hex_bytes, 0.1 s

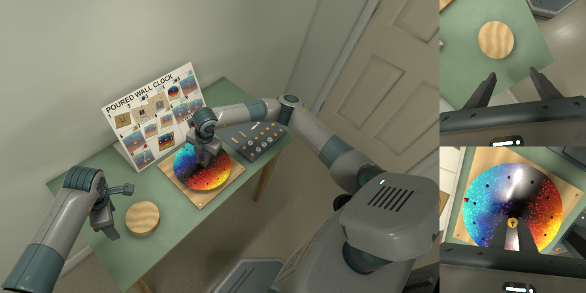R 6 938 593, 0 100 0, 88 0 -47, 22. L -260 825 289, 0 100 0, 36 0 -93, 80. Base. Camera 980, 7 81 58, 100 -8 0

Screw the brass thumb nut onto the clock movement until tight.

8008008008048008D1EB68008008008008008005FF800800800
